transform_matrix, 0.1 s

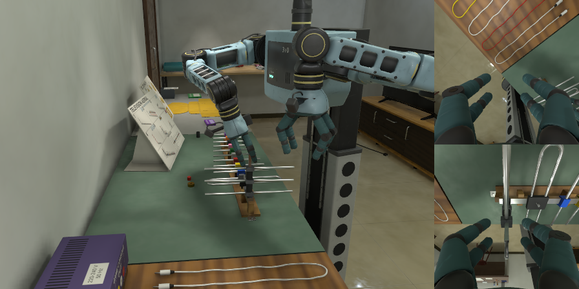R 293 112 189, -33 10 -94, -27 -96 -1, 49, tips 18 -33 131, 19 32 131, -19 33 131, -19 -33 131. L 295 409 313, -2 1 -100, 56 -83 -1, 50, tips 19 33 131, 19 -33 131, -19 -33 131, -19 33 131. Base. Camera 734 1026 579, -34 -88 -33, -93 36 -1
right matrix: 0.905 -0.272 -0.327 0.293 -0.253 -0.962 0.099 0.112 -0.342 -0.007 -0.940 0.189; gripper: 0.049; thumb: 0.018 -0.033 0.131; index: 0.019 0.032 0.131; middle: -0.019 0.033 0.131; ring: -0.019 -0.033 0.131
left matrix: 0.828 0.561 -0.017 0.295 0.561 -0.828 0.006 0.409 -0.011 -0.015 -1.000 0.313; gripper: 0.050; thumb: 0.019 0.033 0.131; index: 0.019 -0.033 0.131; middle: -0.019 -0.033 0.131; ring: -0.019 0.033 0.131
base: 0.000 0.000 0.000

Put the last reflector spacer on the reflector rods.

right matrix: 0.905 -0.272 -0.327 0.315 -0.253 -0.962 0.099 0.104 -0.342 -0.006 -0.940 0.208; index: 0.019 0.033 0.131; middle: -0.019 0.032 0.131
left matrix: 0.828 0.561 -0.017 0.295 0.561 -0.828 0.007 0.409 -0.010 -0.015 -1.000 0.313; thumb: 0.019 0.034 0.131; middle: -0.019 -0.032 0.131; ring: -0.019 0.032 0.131
